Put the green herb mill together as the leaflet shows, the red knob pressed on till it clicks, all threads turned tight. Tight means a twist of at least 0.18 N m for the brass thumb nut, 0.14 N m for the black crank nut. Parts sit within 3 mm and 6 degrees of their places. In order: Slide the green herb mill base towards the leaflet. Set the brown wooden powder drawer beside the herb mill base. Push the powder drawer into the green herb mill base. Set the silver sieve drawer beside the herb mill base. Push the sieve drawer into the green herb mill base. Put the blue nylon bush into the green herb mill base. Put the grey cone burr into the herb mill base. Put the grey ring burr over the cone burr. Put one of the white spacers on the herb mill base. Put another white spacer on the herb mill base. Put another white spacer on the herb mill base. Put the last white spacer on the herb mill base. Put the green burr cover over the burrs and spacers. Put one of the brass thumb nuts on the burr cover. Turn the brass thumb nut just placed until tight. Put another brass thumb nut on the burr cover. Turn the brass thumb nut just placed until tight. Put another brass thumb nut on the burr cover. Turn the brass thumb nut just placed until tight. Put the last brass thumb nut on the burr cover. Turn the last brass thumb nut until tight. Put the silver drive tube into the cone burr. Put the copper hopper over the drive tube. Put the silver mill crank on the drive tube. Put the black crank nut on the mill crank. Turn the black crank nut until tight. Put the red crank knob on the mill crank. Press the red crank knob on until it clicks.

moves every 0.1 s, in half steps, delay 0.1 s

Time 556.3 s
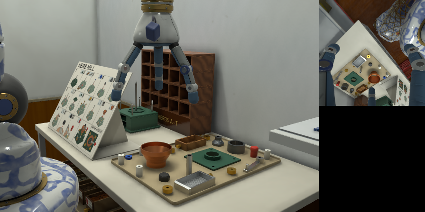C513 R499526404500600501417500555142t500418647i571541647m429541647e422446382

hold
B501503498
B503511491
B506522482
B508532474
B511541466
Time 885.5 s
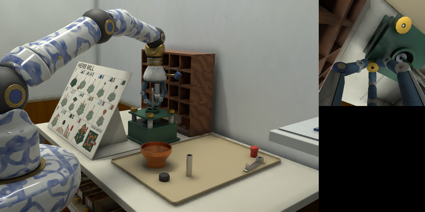C513 R496566549500600500425500434018t500484645i516510645m485510645e457495479

hold
R500504500
R500506500t500522487i471484479m528481478
R502504501
R506502502
R506502500
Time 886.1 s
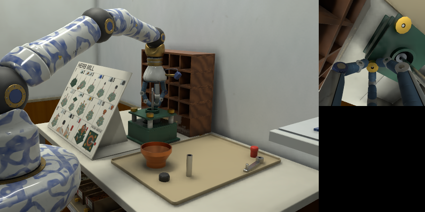C513 R496567549500600500425500434018t500484645i515509645m485510645e457495478

R506500500
R504498499
R502500499
R501502498
R501504498
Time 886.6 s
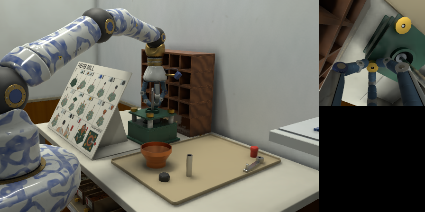C513 R496566549500600500425500434018t500484645i515509645m485510645e457495478

hold
R502506499i471484479m530481477
R505504497
R503502495
R501502496
R501502498
R500504500
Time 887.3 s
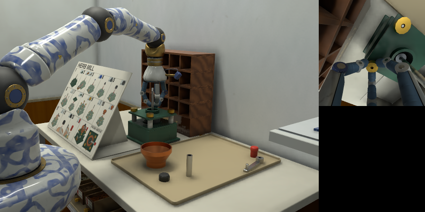C513 R496566549500600500425500434018t500484645i515509645m484509645e457494478

hold
R501506498
R501504496t500524486i471484478m531482476
R502502494
R501502498
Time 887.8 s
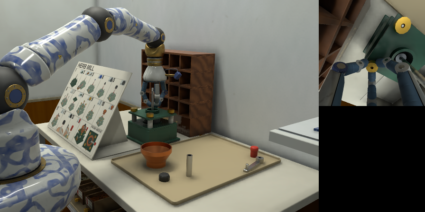C513 R496567549500600500425500434018t500483645i514509645m485509645e457494478

R500504500
hold
R500506500
hold
R501506498
R499504496
R497502495
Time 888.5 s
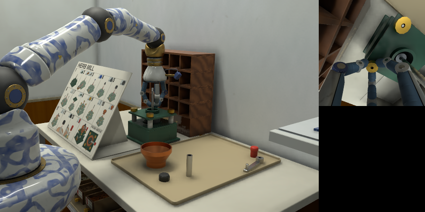C513 R496567549500600500425500434018t500484645i515509645m485509645e457494478

hold
R497500497
R499500498
R498502499
R500504500
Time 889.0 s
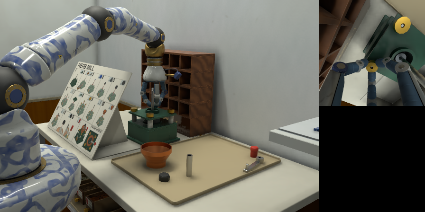C513 R496566549500600500425500434018t500483645i515509645m485509645e457493478

Ri472484480
R498506499
R498504499
R496502499
R494502500
hold
R496498501t500524486m530483478
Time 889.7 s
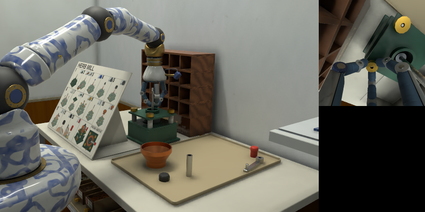C513 R496566549501600500425500434018t500483645i515508645m485509645e456494478

R498500501
R498502501
R498504501i471485480m528482479
R498506501
hold
Rt500523487i472485481
R497502505
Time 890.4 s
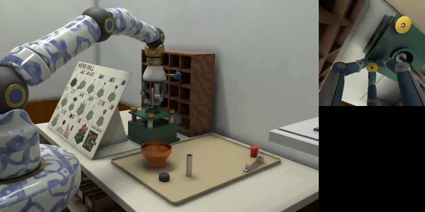C513 R496567549501600500425500434018t500483645i515509645m485509645e457494478

R497502503
R499504502
Rm527483480
hold
R499506502t500522488i472486481
R499504502
R499502504
hold
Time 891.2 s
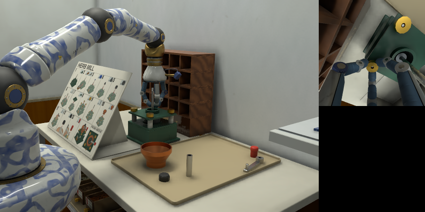C513 R496566549500600500425500434018t500483645i515509645m485509645e457495478

R499502502
R500504500
hold
R499506502t500521488m526482481
R501504502
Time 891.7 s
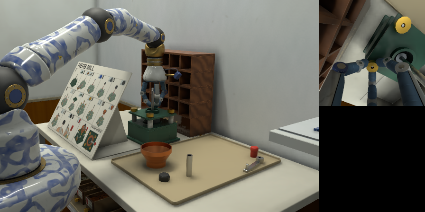C513 R496566549500600500425500434018t500484645i515509645m485510645e457495478

R503502503
hold
R503500503
R502498501i473485481
R502500499t500520489
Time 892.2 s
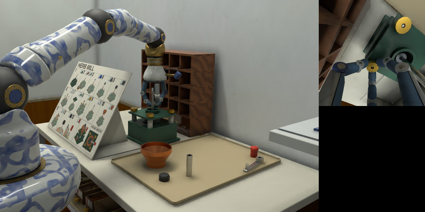C513 R496566549500600500425500434018t500484645i515510645m485510645e457495478

R500504500i474485482
Rm526483481
R502504501
hold
R502502499
R500502500
hold
R500504500
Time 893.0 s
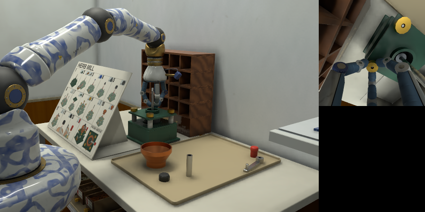C513 R496566549500600500425500434018t500484645i515509645m485509645e457495478

hold
R500506500
Rt500520489i474486483
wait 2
R500506500500534500500
R500506500500568500500
R500506500500596500500
R500506500502610501500
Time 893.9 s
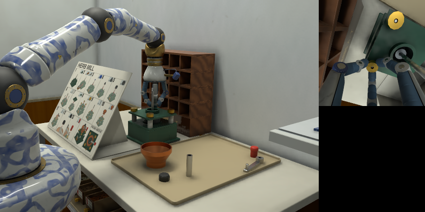C513 R496567549500600500412500453018t500484645i515509645m485509645e456494478

R500506500502616501500
R500506500500618500500
R500506500500618500500
R502504501500618500500
R501504502500618500500
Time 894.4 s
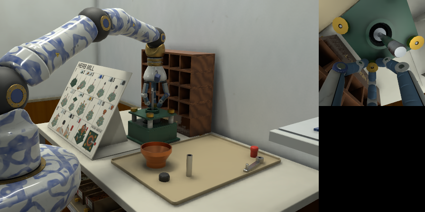C513 R496567549500600500413500549018t500484645i515509645m485509645e454494480

R501506502500618500500
R501504502501618498500
R502504501501620498500i473488482e482504512
R502504501501618498500
R501504502502620499500
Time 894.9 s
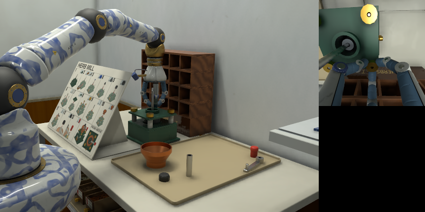C513 R496567549500600500499500600018t500483645i516509645m486509645e451495482

R502504501502618499500
R502504501501618498500t500522488i473487482m526483481
R504504501500618500500
R504504501500618500500t500522487i472487481m527482480
R504504501501620498500
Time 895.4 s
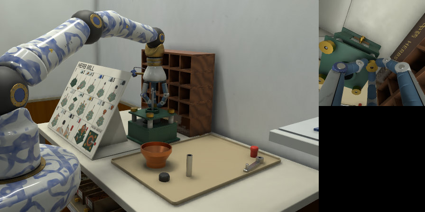C513 R496567549500600500586500550018t500483645i515509645m485509645e448496483

R504504501501618498500
R504504501501618498500
R504504499501610498500t500523487i473486481m529483479
R502504499501572498500t500524486m529483478
R502504499501530498500
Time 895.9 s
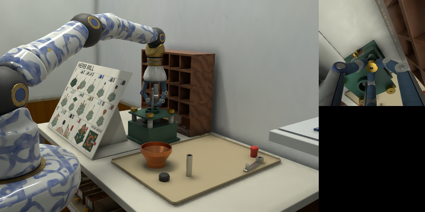C513 R496567549500600500588500452018t500483645i514509645m484508645e447498485

hold
hold
R500500500500500500500i472485481m530483478
hold
hold
Ri472485480
R500500500
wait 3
Rt500523487i473485481m528483479
R502502501500494500500t500511495i486492493m515491492
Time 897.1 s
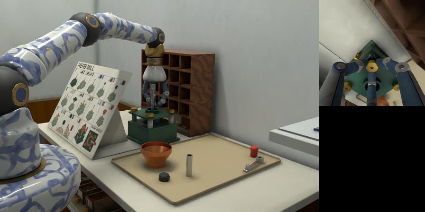C513 R496567549500600500580500441018t500483645i515509645m485509645e446498485

R504504499500486500500t500499500i499500500m501500500
R504502499498464499500i501500500m500501500
R502502501498440501500t500499500i502501500m500501500
R502498501497414503500m500501500
R500494500497396503500m501501499
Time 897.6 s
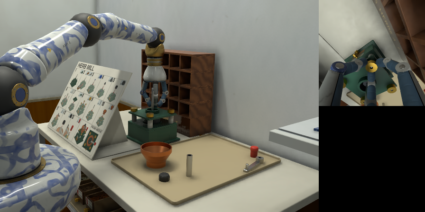C513 R496567549500600499593499462023t500480646i516510646m482509646e447498485

R500490500495388503500t500501499
R500490500495386503500
R500494500497386503500
R502498501500386506500t500502499
R501498498500384506500
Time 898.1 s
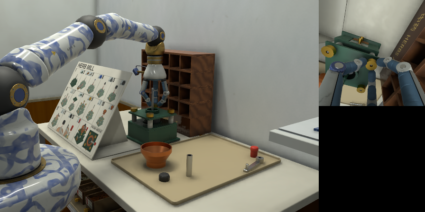C513 R496565549500600496583502556024t500479646i517510646m483510645e450499484

R501500498499384504500
R500500500499386504500
R500500500498386506500
R500500500500386506500e504500499
R500500500501386504500
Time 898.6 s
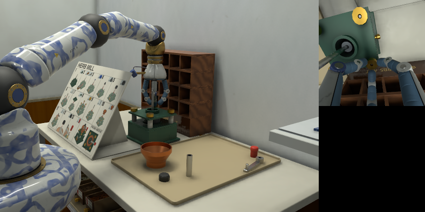C513 R496565549500600497494503600024t500480645i517511646m483510645e453499482

R498500499501386504500
R501500498499386504500
R500502500501384504500
R500506500503386503500
R500508500504386501500
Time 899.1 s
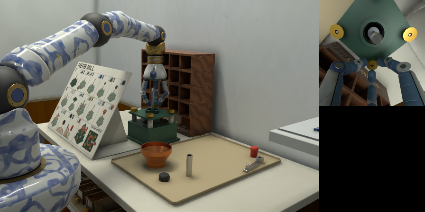C513 R496565549499600497411501546024t500481645i517511646m483510645e455498481

R500508500504392501500
R500506500504430501500i499498499
R500500500502474501500
Rt500500501
R500500500i498498499
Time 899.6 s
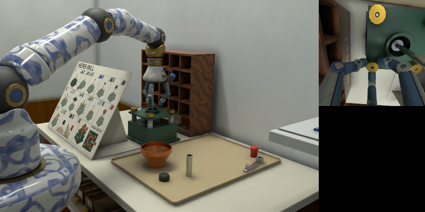C513 R496567549500600500403500476024t500481645i518511646m483510645e456495479

Rt500497502i502500501m499500502
R500500500500506500500t500497501m501499502
R500500500500516500500m502498501
R500500500500538500500t500505498i496498498m504498498
R500498500500564500500t500512495i487493494m512493493
